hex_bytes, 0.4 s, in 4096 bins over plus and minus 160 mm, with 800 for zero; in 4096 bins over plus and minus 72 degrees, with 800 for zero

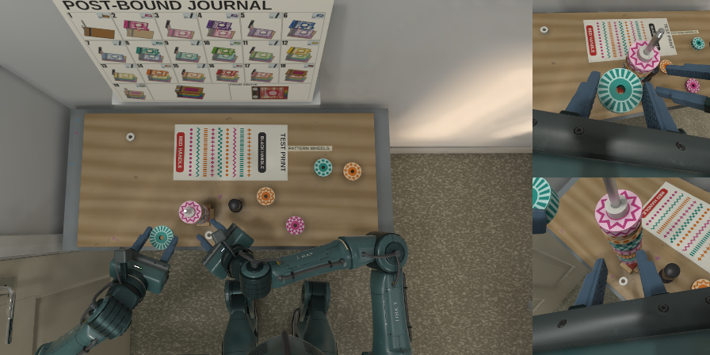R -133 957 -5, -56 70 45, 63 0 78, 37. L -231 899 -19, 24 70 68, 94 0 -33, 52. Base. Camera 1185, 1 99 13, 100 -1 0

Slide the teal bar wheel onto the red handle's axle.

43B6E2BB46C2802932AA0A539437927C38088479C9800800800
